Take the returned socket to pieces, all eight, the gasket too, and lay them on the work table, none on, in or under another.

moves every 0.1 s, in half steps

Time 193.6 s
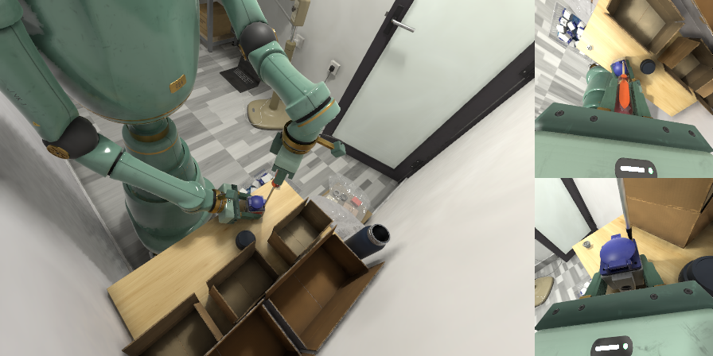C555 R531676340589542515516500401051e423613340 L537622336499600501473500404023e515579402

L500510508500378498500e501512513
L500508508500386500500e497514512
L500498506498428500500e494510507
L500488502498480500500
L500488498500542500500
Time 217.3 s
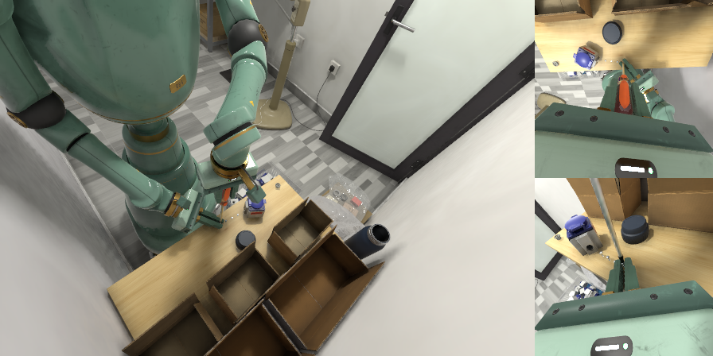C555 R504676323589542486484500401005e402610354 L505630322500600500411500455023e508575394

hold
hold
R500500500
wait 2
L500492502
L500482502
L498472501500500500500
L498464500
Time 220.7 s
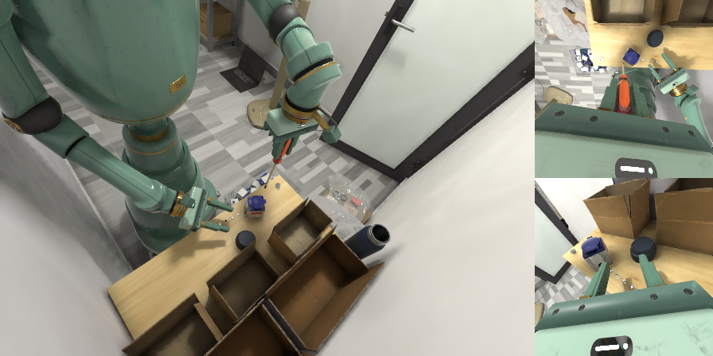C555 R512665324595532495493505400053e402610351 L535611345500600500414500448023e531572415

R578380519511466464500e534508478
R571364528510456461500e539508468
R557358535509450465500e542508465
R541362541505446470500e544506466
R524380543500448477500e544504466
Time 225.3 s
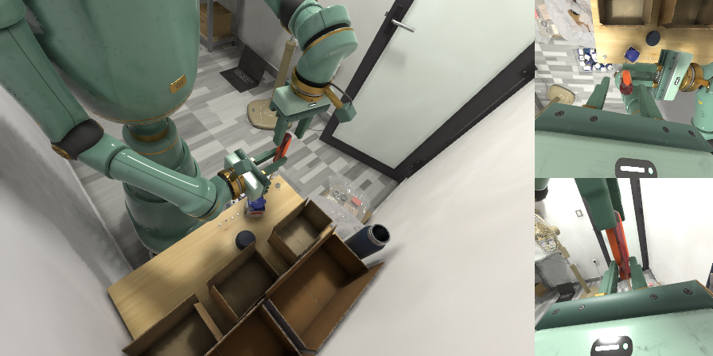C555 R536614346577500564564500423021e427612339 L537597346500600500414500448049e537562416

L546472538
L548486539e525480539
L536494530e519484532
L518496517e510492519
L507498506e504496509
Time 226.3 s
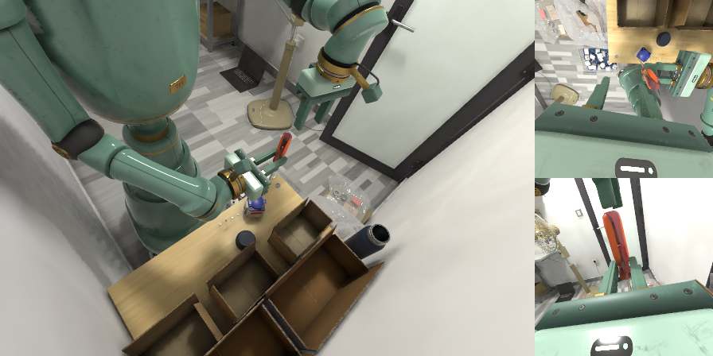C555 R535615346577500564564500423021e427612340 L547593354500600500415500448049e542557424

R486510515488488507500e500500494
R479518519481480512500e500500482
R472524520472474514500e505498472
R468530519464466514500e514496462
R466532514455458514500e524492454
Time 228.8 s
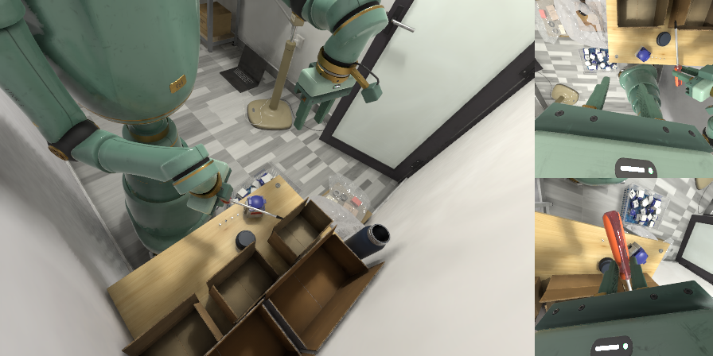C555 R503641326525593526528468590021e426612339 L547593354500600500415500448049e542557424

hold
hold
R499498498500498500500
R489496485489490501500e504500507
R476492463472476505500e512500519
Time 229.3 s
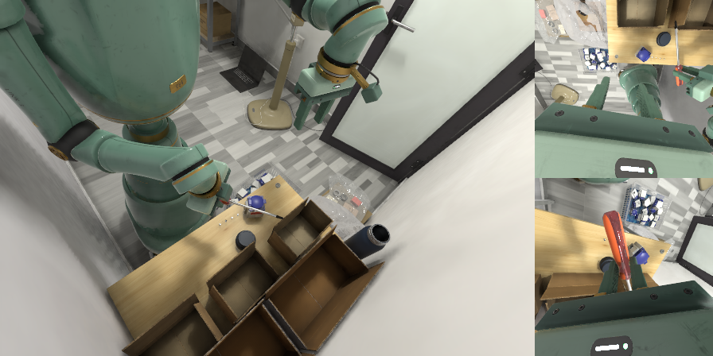C555 R502641325524594523525471592021e426612339 L547593354500600500415500448049e542557424

R464486448461468509500e515500524
R467486452467472510500e514498520
R480492472482484508500e509498513
Re507498506
hold
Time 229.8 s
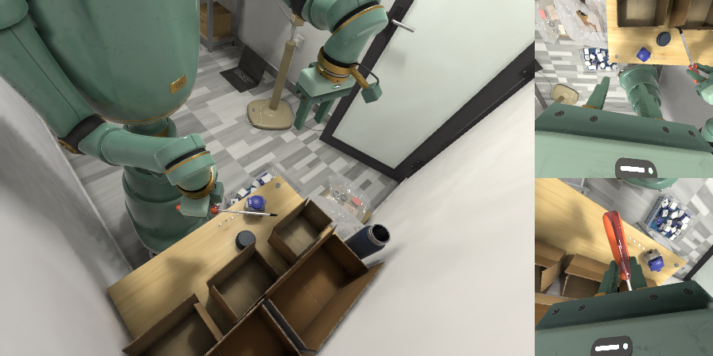C555 R496639316515599506507493600021e429612343 L547593354500600500414500448049e542557424

hold
R498500500498500501500
R488504489493494504500e498500500
R473510467481480512500e492502498
R461512451471470517500e486502497
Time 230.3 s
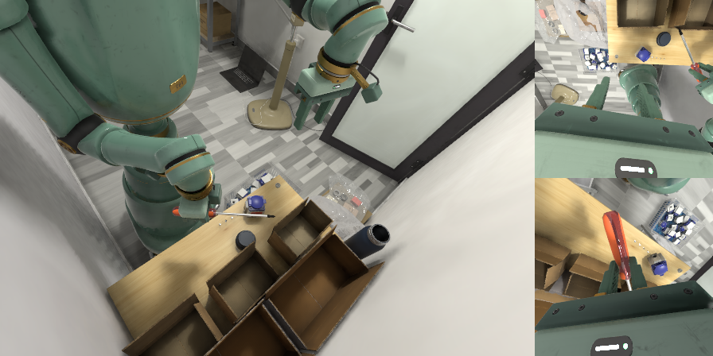C555 R493640313510599500500500600021e428612343 L547593354500600500415500448049e542557424

R460510453471472517500e486502499
R474504471481482512500e492500500
R488500489492492506500
hold
R500500500
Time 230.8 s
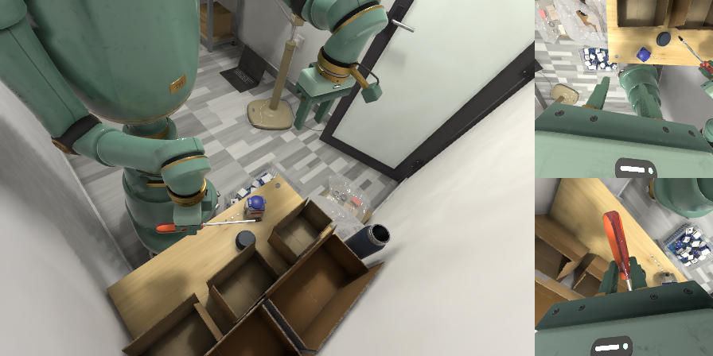C555 R487641306502599487485514598021e426612343 L547593354500600500415500448049e542557424

hold
R500506500 L498506500500496500500
R502524499 L495520497500490500500
R506548493 L488542491500478500500
R512576486 L482570483500464500500
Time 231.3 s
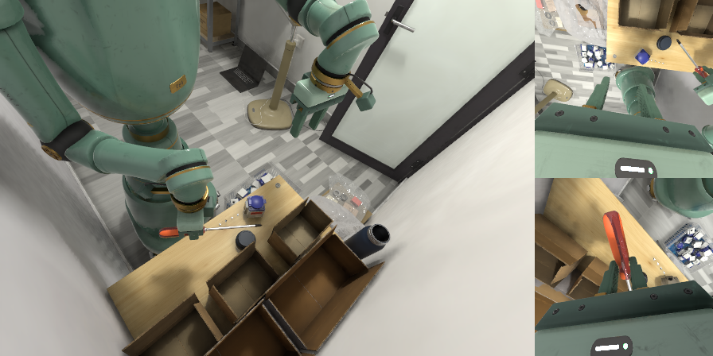C555 R488649305502599487485514598021e423613338 L545600353500600501422500438049e541560423

R515590481 L474592479498452500500
R518588478 L473604477498446500500e464564487
R519580480 L471610476500444500500e457564483
R517572482 L469614476500442500500e453560480
R509562488 L469616476498440500500
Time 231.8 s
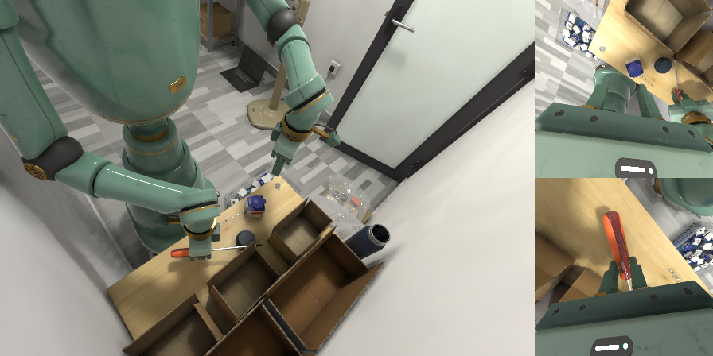C555 R493672299502599487485513598021e423611326 L538629347500600501462501408049e531575418

R504546493 L471612476498442500500
R502532500498500500500 L471610476498444500500
R500516500 L473604477499446498500
R500508502 L476592480499452498500
L481566485498466500500
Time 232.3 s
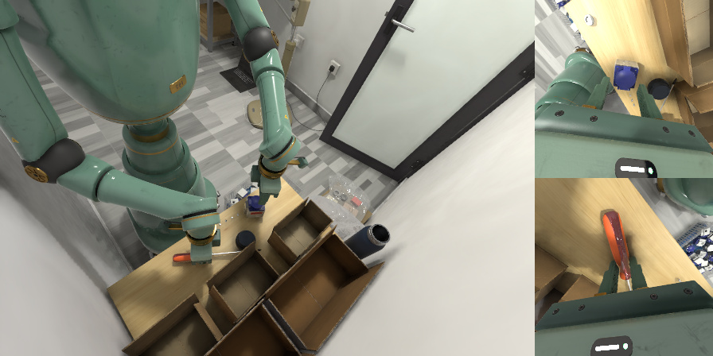C555 R493678299501599486485514598021e424611324 L531656341500600501509501400049e517584410

L490538491498480500500
L495516495
R500500500 L499502498
hold
hold
hold
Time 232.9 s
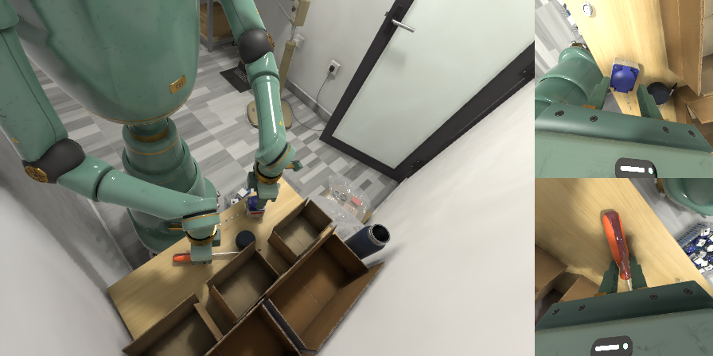C555 R493678299501599486485514598021e424611324 L530660340500600500515500401049e514585408

R500500500500500498517 L500508500
L498516500
L498520500
R500498502 L498522501
R499490504 L498518501
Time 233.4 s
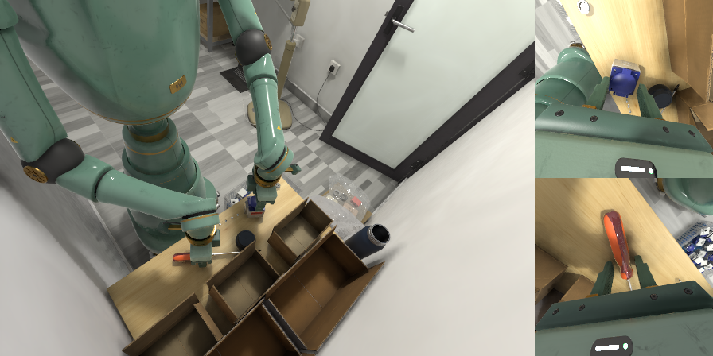C555 R493678299502599486485514598038e423611324 L530664340500600500515500401049e512585406

R499478504 L498516500
R499460506 L500512500
R500444508 L500508500
R498438510
R498442508
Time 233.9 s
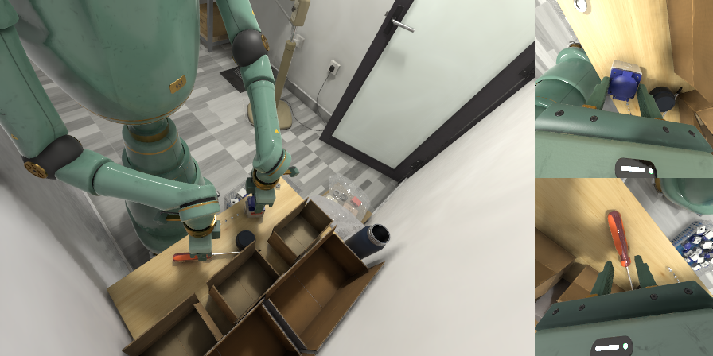C555 R493667301503599486485514598038e422612327 L530667340500600500515500401049e511585404

R499454504
R501470504
R500486502
hold
hold
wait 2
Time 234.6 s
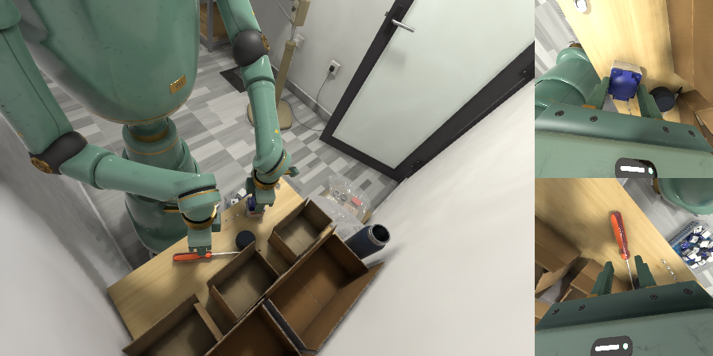C555 R493660302502599486485514598038e423612330 L530667340500600500515500401049e511585404

R502500500
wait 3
L500498500
L500496500500500500511
L500494502
hold
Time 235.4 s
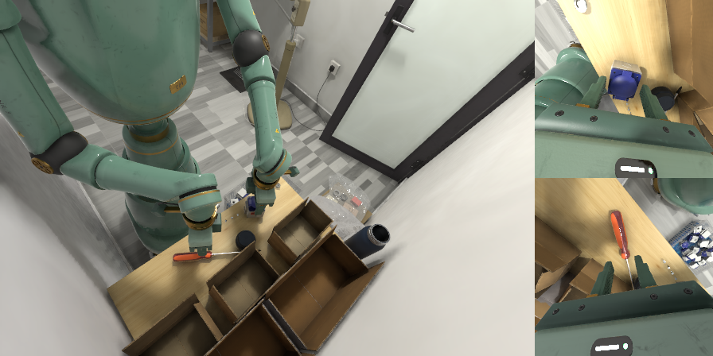C555 R493660302502599486485514598038e423612330 L530666340500600500515500401060e511585405

hold
L500500500
L500504500
L500508500
hold
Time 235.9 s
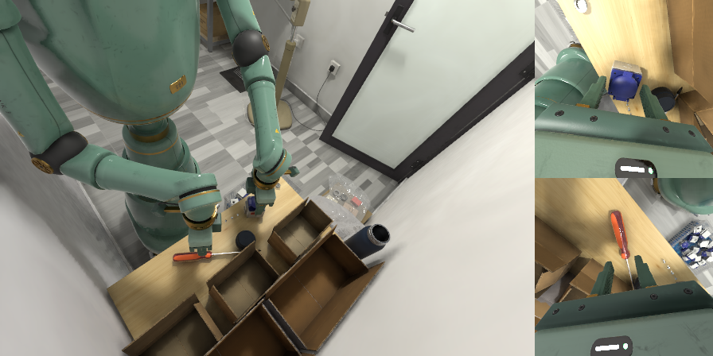C555 R493660302502599486485514598038e423612330 L530667340500600500515500401060e511585404

hold
hold
L500500500500500500460
L500500500500500500460
L498498500500500500460
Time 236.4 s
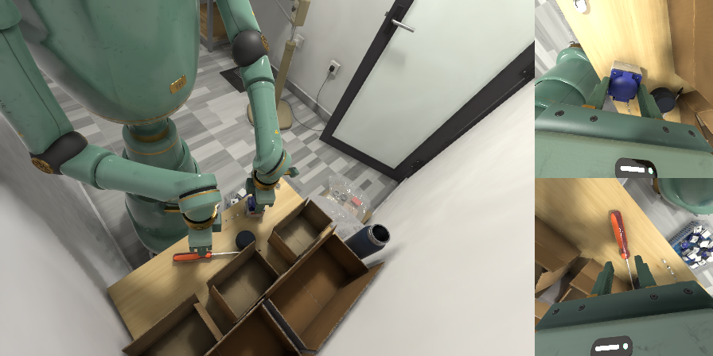C555 R493660302502599486485514598038e423612330 L530667340500600500515500401049e511585404

L498498500500500500490
L500498500500500500490
L500500500500500500490
hold
hold
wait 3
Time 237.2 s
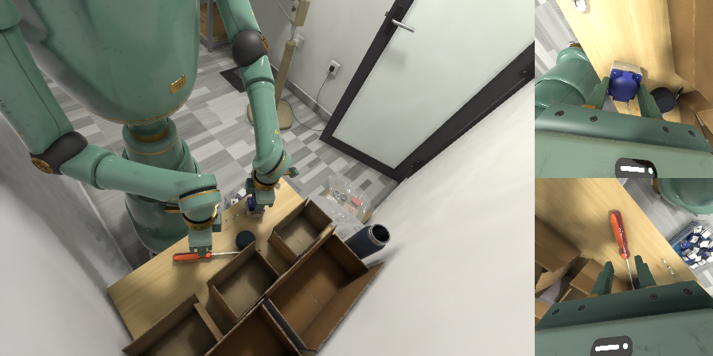C555 R493660302502599486485514598038e423612330 L530667340500600500515500401049e510585404

L500490502
L500478502
L500464502
L500452500
L500446500500500500500e524492518
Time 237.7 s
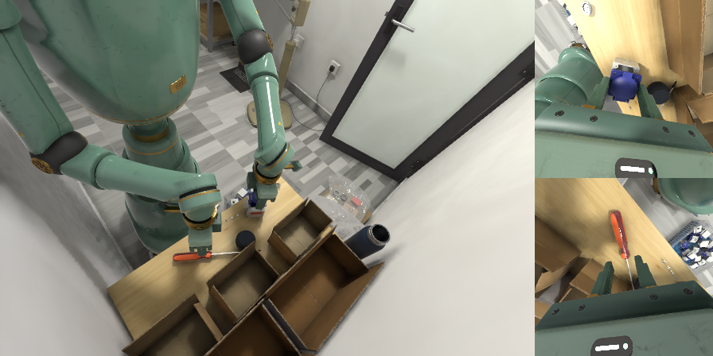C555 R493660302502599486485514598038e423612330 L530659340500600500515500401049e514586408

L500448502
L500468502
L500490500
hold
hold
hold
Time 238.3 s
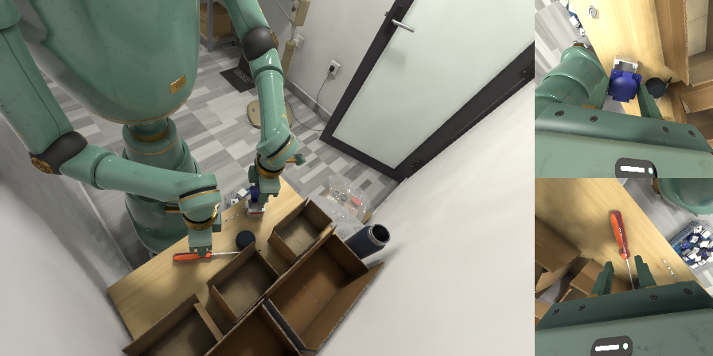C555 R493660302502599486485514598038e423612330 L530653340500600500515500401049e517584410

L488498497498510510500
R500500502502502500522 L476496490493522521500
R500500506511510499500 L456488479480538538500
R499498512523520498500 L438478468467554551500
R499494522543542500500e538500528 L435466461451558554500
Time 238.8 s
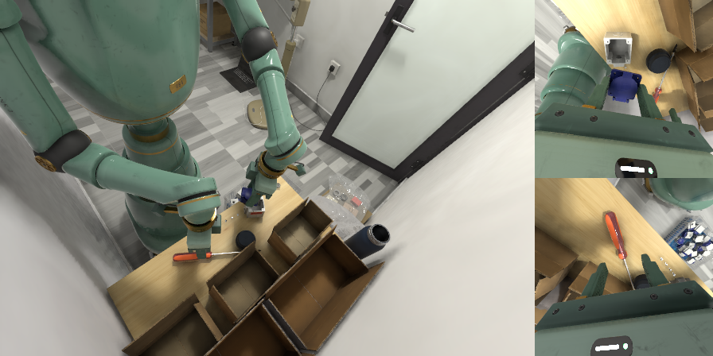C555 R493660303502600494493506600060e425612332 L521651336473596490489487402049e516584409

R502488533564560501500e560496540 L441454456438556550500
R503482536573568504500e574490541 L452444453428548542500
R505478538576570509500e553490509 L461434449419540535500
R507472537579570514500e503496453 L473426450410532529500
R507466529580568518500e453500414 L487426453412520523500
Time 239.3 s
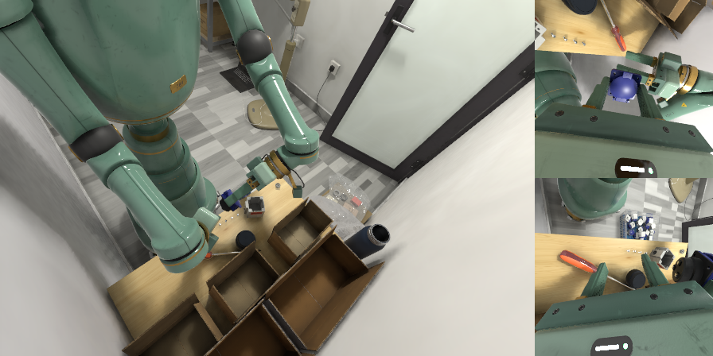C555 R494655313513584553551448569060e436611334 L509636323431558457469423445049e513587409

R509460523583568521500e439496413 L496440466429510513500
R510456519587564522500 L501460480453502507500
R511452513590560520500 L504480493479500503500
R513448505592558521500 L502494499494500500500
R513448497594552519500e480504505
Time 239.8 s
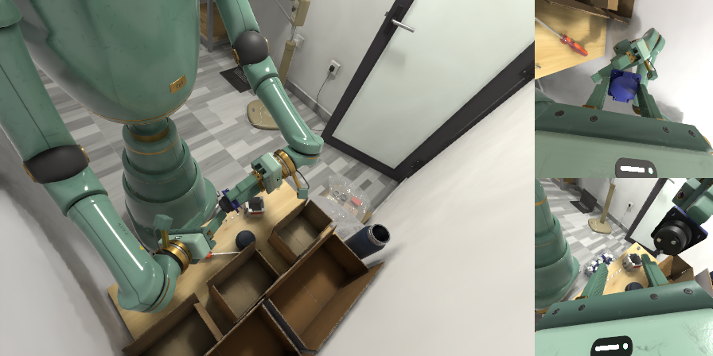C555 R498643317545530584578441480060e425610322 L509626318426534442473406479049e511587407

R511448490597546518500e486506521
R510448484597542514500e490508531
R507452479595536509500e489508536
R502464482573526504500e492506531
R499480487547516501500
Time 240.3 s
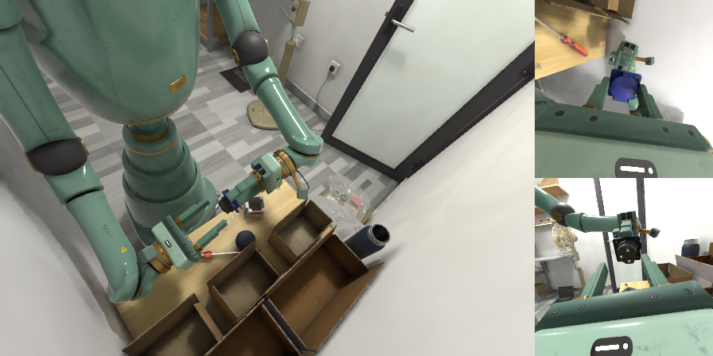C555 R500630313572472563564493424060e423612329 L509627318426534442473406479049e511587407

R500490494523508500500
hold
hold
hold
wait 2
R507498506
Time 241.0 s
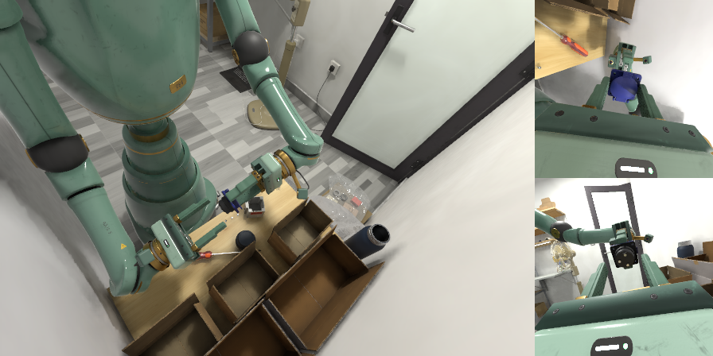C555 R500629312574466557561500421060e422612330 L509627318426534442473406479049e511587407

R516494510
R525490516
R528488521500500500486
R524488518
R519490515
